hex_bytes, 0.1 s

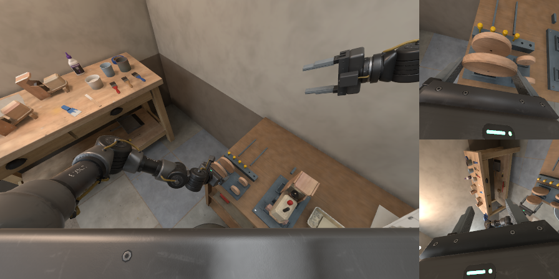R 314 290 435, -75 50 43, 44 86 -25, 70. L 47 747 326, 50 71 50, 70 0 -71, 105. Base. Head 0 55. Camera 1622, 0 82 57, 100 0 0

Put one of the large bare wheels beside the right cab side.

8008008008008008005D08B580274D80080080025D800800800800800
